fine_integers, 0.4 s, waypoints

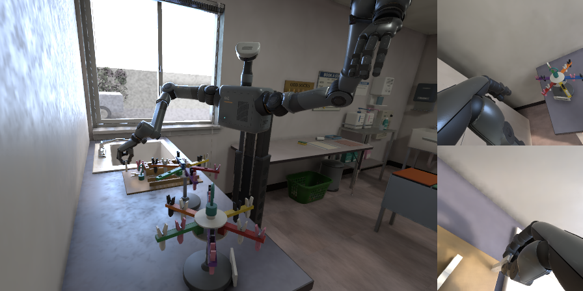R 563 -418 70, -5 -9 -99, 87 -50 0, 5, tips 17 38 123, 25 59 124, 6 59 124, -13 40 64. L 441 606 580, 0 0 -100, -100 0 0, 96, tips 17 13 122, 29 -106 123, 6 -107 125, -18 -107 121. Base. Camera 1104 707 535, -74 -62 -28, -65 75 6
56335,-41845,6979,26701,15412,-1418,470,1675,3797,12330,2462,5936,12441,560,5898,12409,-1316,4019,6400,44052,60564,57975,22239,-22161,2,9600,1686,1263,12196,2906,-10597,12349,560,-10689,12459,-1799,-10703,12099,0,0,0

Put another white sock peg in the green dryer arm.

56378,-41632,10850,26615,15574,-1462,0,1840,4862,11965,2412,5390,12250,560,5378,12210,-1320,4022,5934,44042,60600,57963,22279,-22128,19,9600,1684,1262,12196,2906,-10596,12350,560,-10688,12460,-1799,-10704,12098,3,0,12
